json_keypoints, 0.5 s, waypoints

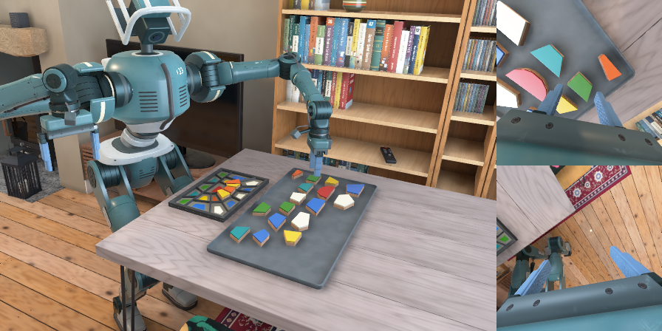R 260 -362 207, 0 0 -100, 0 -100 0, 110. L 472 367 53, 0 0 -100, -79 62 0, 60. Base. Camera 1280 -700 621, -67 63 -39, 67 74 2
{"right": {"points": [259.7, -361.7, 327.5, 259.8, -296.6, 207.5, 259.7, -426.6, 207.5]}, "left": {"points": [472.3, 367.2, 173.4, 440.9, 391.4, 53.3, 503.6, 342.3, 53.5]}, "base": [0.0, 0.0, 0.000]}

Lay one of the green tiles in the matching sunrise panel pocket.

{"right": {"points": [259.9, -361.9, 327.5, 259.9, -296.8, 207.6, 259.9, -426.8, 207.5]}, "left": {"points": [472.8, 367.1, 144.5, 441.5, 391.4, 24.4, 504.3, 342.3, 24.6]}, "base": [-0.2, 0.2, 0.000]}
